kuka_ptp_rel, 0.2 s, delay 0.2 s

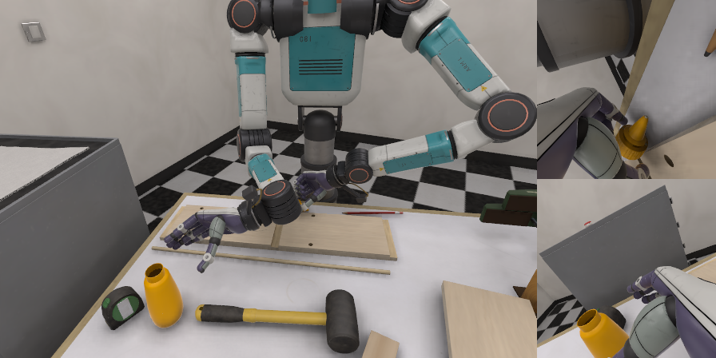R joints 14 0 -25 86 -66 -96 160, 524 -235 126, 79 -45 -42, -50 -87 1, 93, tips 15 -10 122, 21 103 119, 4 105 123, -13 105 119, -28 102 98. L joints 46 41 -112 117 45 -15 -99, 191 -52 27, 46 -70 -54, 89 39 25, 36, tips 15 -9 122, 15 -85 123, 6 -36 87, -8 -31 78, -18 -33 70. Torso joints 434. Camera 933 46 555, -84 -20 -50, -20 98 -5

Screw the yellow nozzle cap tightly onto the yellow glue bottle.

L: GRIP(27.5)
L: SET_index({index_x -0.9, index_y 5.5, index_z 0.1})
